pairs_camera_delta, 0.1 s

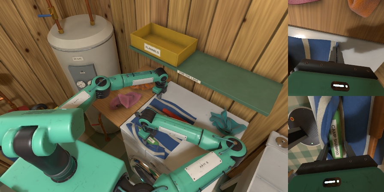R 25 244 950, 3 66 75, 65 -58 49, 53. L 110 8 1171, 3 66 75, 65 -58 49, 2. Base. Camera 899, -3 -66 -75

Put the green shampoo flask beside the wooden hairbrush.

R: position x=+0 y=+0 z=+0 grip=-2 | L: position x=+0 y=+0 z=+0 grip=-2 | base forward=+0 left=+0 turn_left=+0.0
